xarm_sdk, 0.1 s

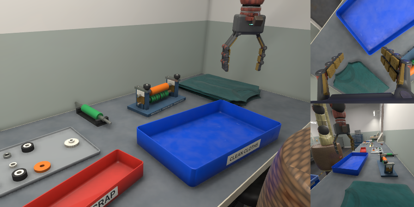R 508 -310 213, -1 0 -100, 60 80 -1, 107. Base. Camera 28 470 434, 72 -58 -39, -62 -79 2
arm.set_servo_cartesian([508.4, -309.8, 213.0, -179.4, -0.4, 143.1])
arm.set_gripper_position(688)
base.move(0.0, 0.0, 0.0)

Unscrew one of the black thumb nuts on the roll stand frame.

arm.set_servo_cartesian([568.3, -303.0, 207.0, -179.8, 0.1, 126.6])
arm.set_gripper_position(431)
base.move(0.2, 0.1, 0.0)
